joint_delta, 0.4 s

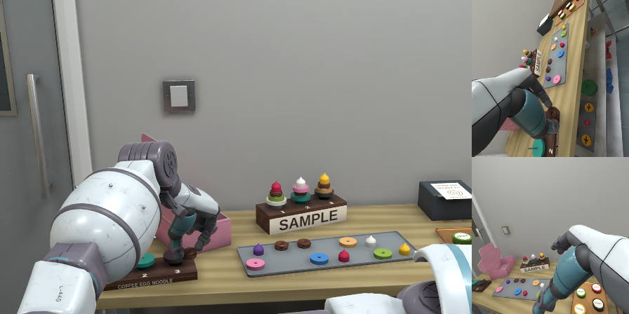R joints 93 33 -17 130 67 -81 69, 633 -30 310, 7 78 -62, 94 15 29, 119, tips 21 -14 152, 30 130 154, 6 130 155. L joints 130 106 -79 115 103 -64 -39, 547 599 115, 20 22 -95, -74 67 0, 16, tips 21 -33 153, 23 -84 154, 9 -55 86. Torso joints 275. Base. Camera -534 402 660, 95 9 -31, 8 -100 -2

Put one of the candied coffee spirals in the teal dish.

R497500500501499501499500t500500500i500500500 L504443483374464505499485t500497499i500503499m500500500 T502 B500500500
